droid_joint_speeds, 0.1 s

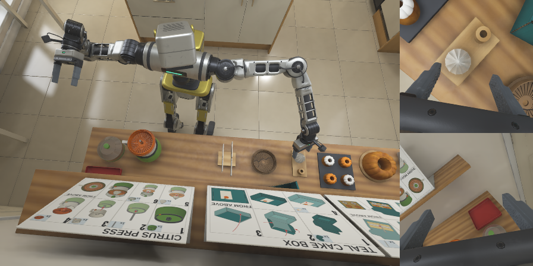R joints -11 67 82 140 -91 92 47, 308 -385 488, 94 2 -33, -9 -94 -32, 110. L joints 66 108 -99 80 -79 39 9, 243 713 98, 29 24 -93, 63 -78 0, 78. Torso joints 447. Base. Camera 627 251 1222, -31 -8 -95, -24 97 0

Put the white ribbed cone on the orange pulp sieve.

[0.00, 0.01, 0.00, 0.00, 0.00, 0.00, 0.01, 0.00, 0.01, -0.01, -0.02, -0.06, 0.06, 0.00, -0.07, 0.29, 0.000, 0.000, 0.000, 0.00]
